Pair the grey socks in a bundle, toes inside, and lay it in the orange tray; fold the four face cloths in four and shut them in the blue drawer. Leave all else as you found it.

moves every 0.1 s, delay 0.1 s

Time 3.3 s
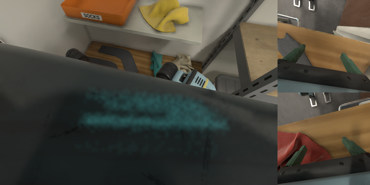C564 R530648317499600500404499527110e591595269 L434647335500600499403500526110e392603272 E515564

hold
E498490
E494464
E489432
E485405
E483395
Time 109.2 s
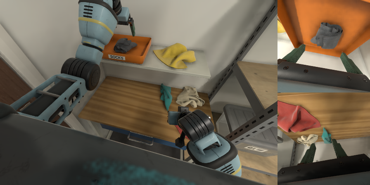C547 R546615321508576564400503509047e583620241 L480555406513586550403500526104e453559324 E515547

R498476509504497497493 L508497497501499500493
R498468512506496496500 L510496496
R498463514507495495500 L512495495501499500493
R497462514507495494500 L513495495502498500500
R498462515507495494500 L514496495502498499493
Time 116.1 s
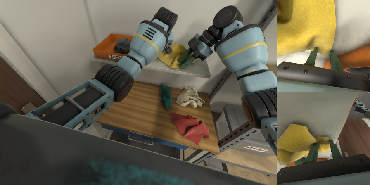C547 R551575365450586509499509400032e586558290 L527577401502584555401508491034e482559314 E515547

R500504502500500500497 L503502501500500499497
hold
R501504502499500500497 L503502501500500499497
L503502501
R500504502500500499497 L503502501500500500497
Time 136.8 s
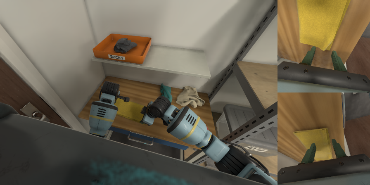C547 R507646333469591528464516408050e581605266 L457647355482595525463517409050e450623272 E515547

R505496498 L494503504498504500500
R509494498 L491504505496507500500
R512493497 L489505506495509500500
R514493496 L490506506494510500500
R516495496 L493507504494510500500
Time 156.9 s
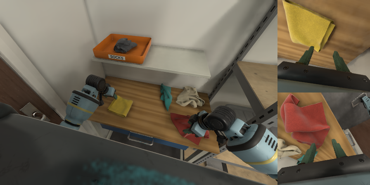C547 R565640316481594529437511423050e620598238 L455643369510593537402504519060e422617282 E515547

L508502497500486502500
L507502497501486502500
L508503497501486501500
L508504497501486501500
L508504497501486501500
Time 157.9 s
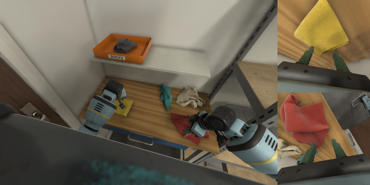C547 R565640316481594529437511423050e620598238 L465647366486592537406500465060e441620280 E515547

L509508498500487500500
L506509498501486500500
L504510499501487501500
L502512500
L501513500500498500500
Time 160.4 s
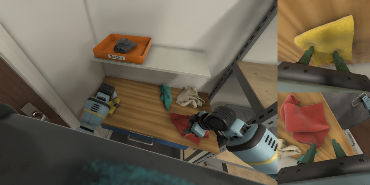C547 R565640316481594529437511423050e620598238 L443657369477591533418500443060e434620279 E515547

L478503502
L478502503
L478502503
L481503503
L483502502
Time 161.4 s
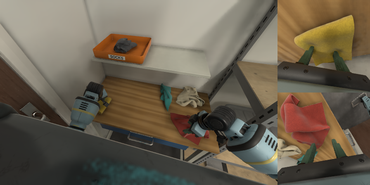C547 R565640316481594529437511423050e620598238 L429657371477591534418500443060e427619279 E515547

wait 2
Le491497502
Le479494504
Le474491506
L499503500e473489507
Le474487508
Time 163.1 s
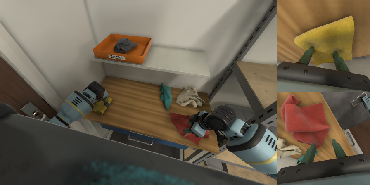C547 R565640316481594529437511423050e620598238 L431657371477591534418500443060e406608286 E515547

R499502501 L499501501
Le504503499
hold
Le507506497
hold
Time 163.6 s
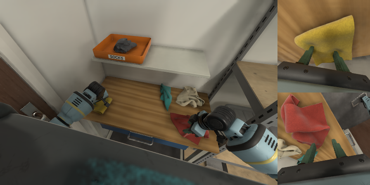C547 R565640316481594529437511423050e620599238 L431656371477591534418500443060e408610285 E515547

L500503500
hold
hold
L500500500
L500500500e505504498
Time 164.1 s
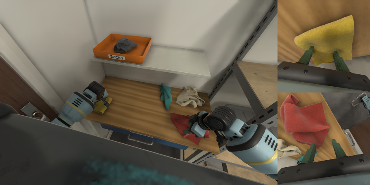C547 R565641316481594529437511423050e620599238 L431656371477591534418500443060e408610285 E515547

Le511508495
Le514509494
hold
hold
hold
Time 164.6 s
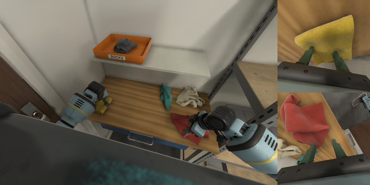C547 R565641316481594529437511423050e620599238 L431656371477591534418500443060e413613283 E515547

hold
L501494500
L502486500
L505479500
L508477500
L515483499500503500500
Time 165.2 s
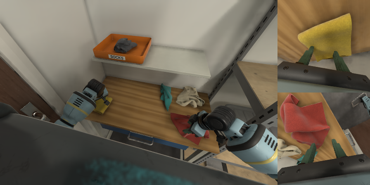C547 R565640316481594529437511423050e620598238 L433649371477591534418500443060e413612285 E515547

L523491497500507499500
L531495496500509499500
L538496495500509499500
L541497494500508500500
L541498493501508500500
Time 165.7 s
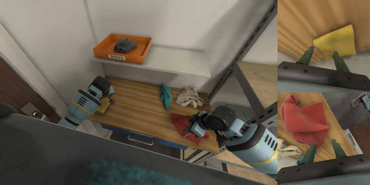C547 R565640316481594529437511423050e620599238 L449645369483591537411502454060e420614286 E515547

L539498492500509499500
L537498491500508499500
L536498491500508500500
L535499491500508500500
L535499491500508499500
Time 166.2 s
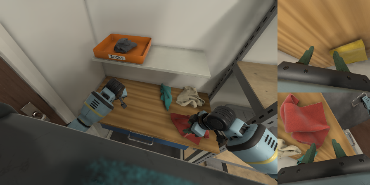C547 R565640316481594529437511423050e620599238 L470644365489591539405502469060e429615287 E515547

L535499490500507499500
L535498491500507500500
L534499491500508500500
L531500492500507500500
L526500493500506500500e511499503
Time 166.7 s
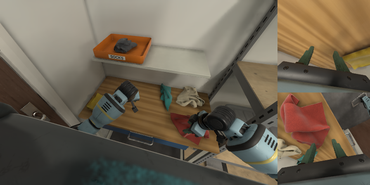C547 R565641316481594529437511423050e620599238 L489644360495591540401502483060e439616288 E515547

L519499495500504500500
L512500497500502499500
L506500498500501499500
L501500499500501500500
L500500500
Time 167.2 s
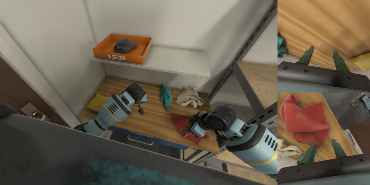C547 R565640316481594529437511423050e620599238 L496643357498591541401503488060e441615288 E515547

hold
R501500500500500500490 L501500500500500500481
R502500499 L506500498500502500500
R502501497499499501500 L512500497500504500500
R504501495498499501500 L520500495501507500500
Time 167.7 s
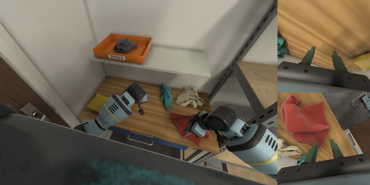C547 R566640316481594529437511423040e621598237 L498643357499591541400503491041e442615288 E515547

R506501495498499501500 L528501493501510499500
R507502494497498502500 L534501491501513499500
R508503493497498502500 L536501491501514500500
R508504493497498502500 L537501490501513500500
R508504493 L537502490501513499500
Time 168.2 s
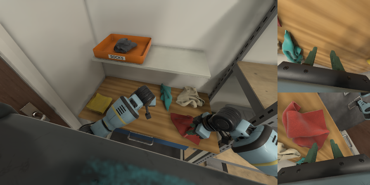C547 R569642312477594523440505420040e623596234 L515644353508591542401503513041e450614289 E515547

R508504493499499501500 L537502490502514499500
R507504493499498501500 L537502490502513499500e514495503
R507505494500498500500 L537503491502513498500
R508506495501498500500 L537504492502513498500
R508507495502499500500 L537506492502512498500
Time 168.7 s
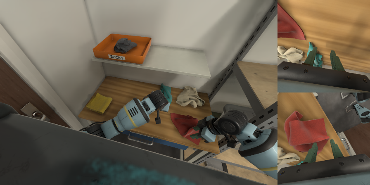C547 R573644309475594522442503418040e626595230 L536645348521589541407505537041e459612290 E515547

R507508494502499499500 L537506492502512497500
R506508495502499499500 L533506494501511498500
R505506496 L527505495501509498500
R504504498501499500500 L519504496501506498500
R503503498 L512503497501504499500
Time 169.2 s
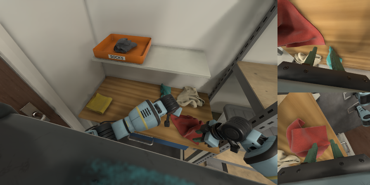C547 R577648306475594524444506418040e628594225 L553649344532587538417507555041e468609289 E515547

R501502499 L506501499
R500501500 L502500500500501500500
hold
hold
R500502500 L500502500
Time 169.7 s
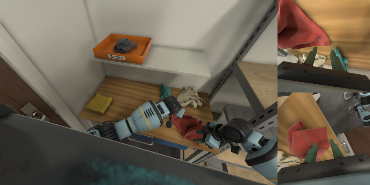C547 R577649306475594524444507417040e628594225 L556649344533586538418507557041e469608289 E515547

R501505501 L501505499
R501508501 L502509499
R501510501 L502511499
R501513501 L502512499
R501514500 L501513500
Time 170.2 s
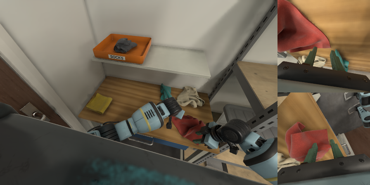C547 R578653307475594524444507417040e627596225 L557653343533587537418507557041e470609288 E515547

R501513500 L500513500
R500510500 L500511500
R500507500 L500507500
R500505500 L500505500
R500503500
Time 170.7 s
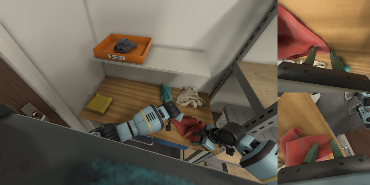C547 R578658307475594524444507417040e626597225 L557659344533586538418507557041e470609287 E515547

hold
hold
L500502500
L500503500
hold
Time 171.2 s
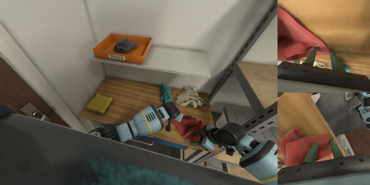C547 R578658307475594524444507417040e626597225 L557659344534586538418507557041e471609287 E515547

hold
R500501501500500500497 L500502500500500500497
L501502500
R501501502501500499500 L501502500499500500497
R502501502501500499497 L501502499
L501502499500500500497
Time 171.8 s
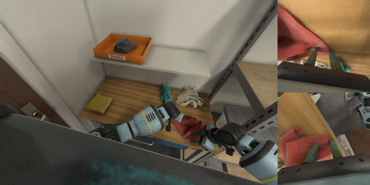C547 R578658307476594525444507417034e626597225 L557659343534586537418508557036e471609287 E515547

R502501502501500500497 L502502499
R502501503 L501502499499500500497
R502501503501500499497 L502502499
L501502500499500499497
R501501503501500500497 L501502499
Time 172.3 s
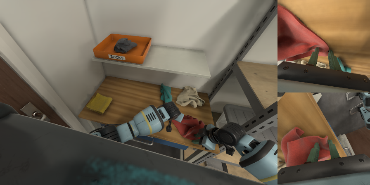C547 R579658308476594526445508417029e626597225 L558659343535586537418509557026e471609287 E515547

R501501503 L501502500500500500497
R501501502501500499497 L502502499
R501501502 L501502499500500500497
R501501502501500500497 L501502499
L501502500499500500497
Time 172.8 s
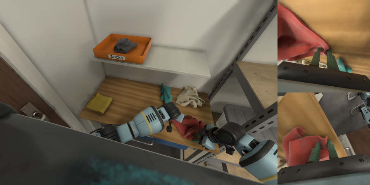C547 R579658309477593527445510417020e626597225 L559659342536586537418510557020e471609287 E515547

R501501502500500500497 L502502499
R502501502500500499500 L501502499499500500497
R502501501500500499497 L501502499
R501501501 L501502499500500500497
R501501501501500500497
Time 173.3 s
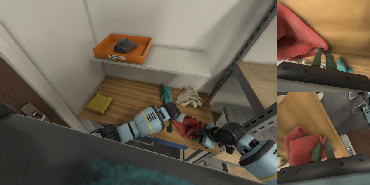C547 R580658309477593527445511417014e626597225 L559659342536586536418511557011e472609286 E515547

R501501501 L501502499499500500497
R501501501500500500497 L502502499
L501502500500500500497
R501501501500500499500 L501502499
L500503500500500500500
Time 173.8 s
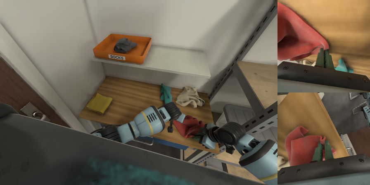C547 R580658310478593528445512418008e626597225 L560659341537586536419512557004e472609286 E515547

R501501500500500500500
L500502500
L500502500499500500508
hold
L500503500500500500508
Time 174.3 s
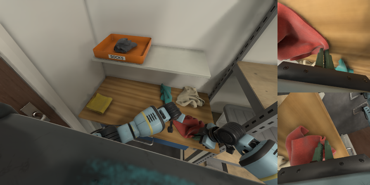C547 R580658310478593529445512418008e626597225 L560659341537586535419512557004e472609286 E515547

hold
R500501500500500500497 L500502500500500501504
hold
hold
hold
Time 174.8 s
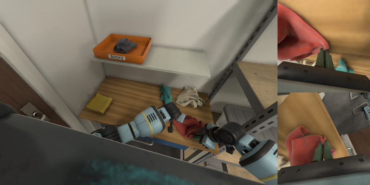C547 R580658310478593529445512418006e626597225 L560659341537586535418512557004e472609286 E515547

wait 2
R500497501 L498498500
R499492502500499501500 L496492499500498501500
R498485503 L494484499500495501500e496500503
R497480503500499502500 L492478498499494502500
R495477503499498502500 L489475498499494502500
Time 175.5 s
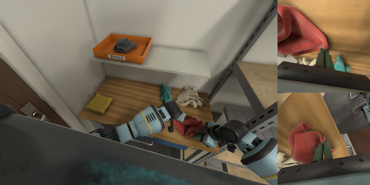C547 R580652311476593529445511417005e627596226 L557653341533587537415511552004e470609287 E515547

R494476504500498502500 L487475499500492502500
R494476505502498500500 L485475500501491501500
R493476506505498497500 L485476500502490499500
R492477506507499496500 L483476501503489497500
R490478507507499496500 L481477501504489497500
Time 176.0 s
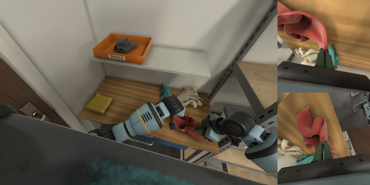C547 R576639313477591534449518416005e628593229 L549638340527585544408511537004e466611286 E515547

R489478508507499496500 L479478501504489497500
R487478508508499495500 L478478502504488496500
R486478508508498495500 L476479503504488496500
R485479508507498496500 L475480503504489497500
R484479508507499496500 L475480503504489497500e488503500
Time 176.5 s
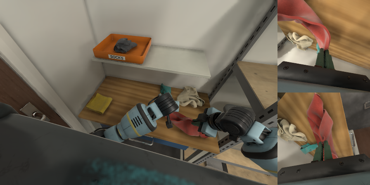C547 R569627318484587546453534418005e626593234 L537626342522580556403515517004e460615284 E515547

R484479508508499495500 L474480504504489497500
R483481508508499495500 L474481504504489496500
R483481509508499495500 L474482503504488496500
R483481509507499495500 L475481503504489496500
R484481509507499495500 L475481504503490495500
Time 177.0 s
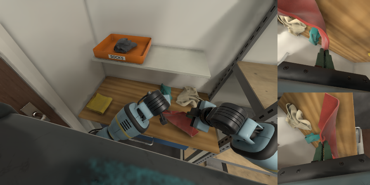C547 R560615323491581558458550424005e621595243 L522615343515573566402522498004e454617283 E515547

R484482508507499495500 L475482505502490493500
R483481508507499495500 L476482504502491491500
R482481509506499495500 L475481503502492491500e488502499
R481481509506499495500 L474481504502492492500
R481481510506499495500 L474481505502491492500
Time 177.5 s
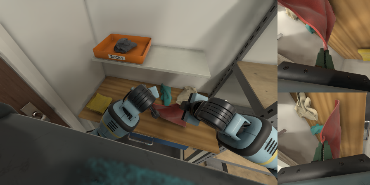C547 R550605327497574567465562430005e613595254 L508605346515568572408537484004e449618282 E515547

R481482510506499496500 L474482505502491491500
R480483509506499496500 L474483505503491491500
R479484509507500495500 L473484505503491492500
R479485509507500495500 L473485505502492492500
R479486509506499495500 L473488505502492491500e490502498
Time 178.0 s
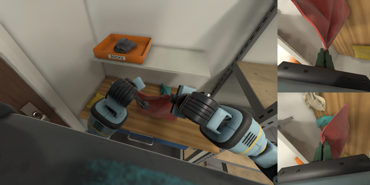C547 R539596332502565576471573438005e603593266 L494595348513563577419552471004e445620280 E515547

R478488509506499495500 L472490505502491491500e488503497
R477491508506499495500 L471491505502491492500
R477493507505499496500 L471493504502491493500
R476496506503498496500 L471496504501491494500
R475497506501498497500 L470497504501491495500
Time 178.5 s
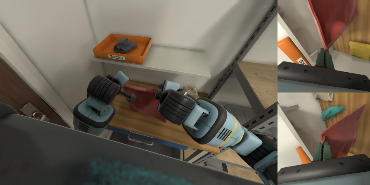C547 R526591336506558581479580444005e591591274 L478591350509558581434564461004e439621277 E515547

R475497505500498497500 L470498504500491496500
R476498504500498497500 L472499504500492497500e489500497
R480499503500498498500 L477499503500493497500
R486500502 L483500502500495498500
R491501501500499499500 L489500501500497499500
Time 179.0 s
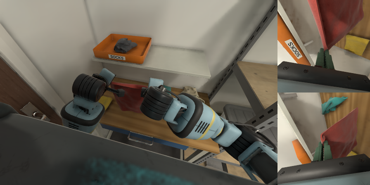C547 R515590339505558581484581443005e581589279 L464590352501558582443568453004e435622275 E515547

R495500501 L495499501
L498500500
hold
L500500500
hold
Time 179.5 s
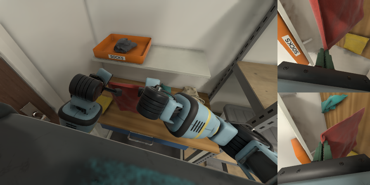C547 R513590339505558581485581443005e580589280 L462590352501558582444568453004e434622275 E515547

hold
hold
hold
hold
hold
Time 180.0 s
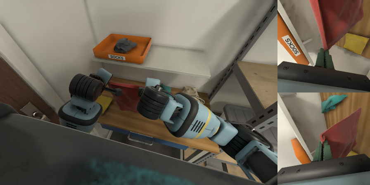C547 R513590339505558581485581443005e580589280 L462590352501558582444568452004e434622275 E515547

hold
hold
hold
R500503497499500500500 L499503497499499500500
R499506493498500501500 L498507494498499500500
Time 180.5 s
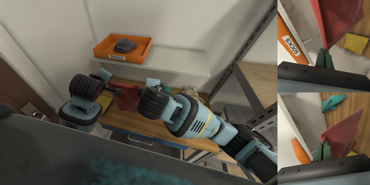C547 R513591338505559581485580443005e580589280 L462591352500558581444568452004e434622275 E515547

R498511490497499501500 L497512491497499500500
R498516490496499501500 L496516491495499500500
R499520494495499502500 L497520494494500499500
R500523498495499502500e504507494 L499523499495500499500
R501524501496500501500 L500523502495501498500
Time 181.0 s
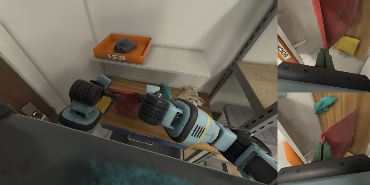C547 R512600335502565576483575436005e581593276 L461600349500565576445564446004e433624268 E515547

R501522504496500501500 L501522504495502498500
R503520509496499501500 L502520508496502498500e496501495
R504517513497499502500 L503518513497502497500e497499501
R505516517498499502500 L505516518497502497500
R506515519498499502500 L505515520497502497500
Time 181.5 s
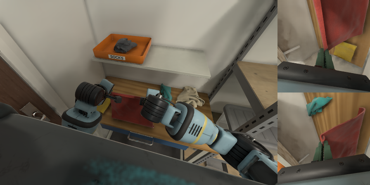C547 R514611340499569572481571432005e583596274 L463611354507570571446562443004e432625266 E515547

R506514519498498502500 L505514519497503498500
R505515518 L505515518497503498500
R505515517499499501500 L504514518498502498500
R505515517499499501500 L504514517498502498500
R506514517499499501500 L505514517498502498500
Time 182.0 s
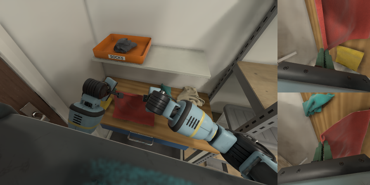C547 R516619350496571570481568430005e584596273 L465619364513573567446562443004e433624270 E515547

R506514517499499502500 L505514517498502497500
R505514518499499502500 L505514518499502498500
R505514518499499501500 L505514518499502499500
R505513518500499501500 L505513518
R505513518500499501500 L505513518
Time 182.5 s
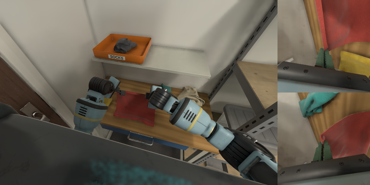C547 R519627360492572569481567428005e583596274 L468627374518575564446562443004e435622275 E515547

R506513518500499501500 L505513518
R506512519501499501500 L505513518
R505512519501499501500 L505512519
R505512519500498501500 L504512519
R506512519 L504512519e502494511
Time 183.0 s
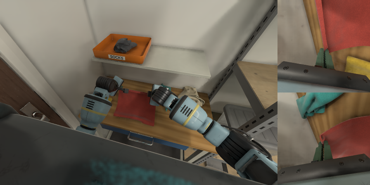C547 R522634370489571569481567428005e580595275 L471634385518574564446562443004e439619281 E515547

R505512518500499501500 L505513518e502493511
R504510516501499501500 L504511516
R504509514501499501500 L503509513
R503506510 L502506509
R502503507 L501504506
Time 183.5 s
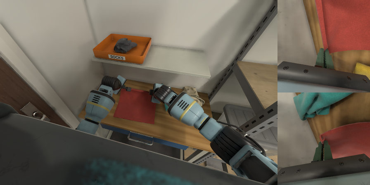C547 R524640379487571570481567428005e576593278 L473640393518575564446562443004e440616286 E515547

R501502503
L500501501
hold
hold
R500497498499500500500 L499497498499499501500
R500494496498499500500 L499494495
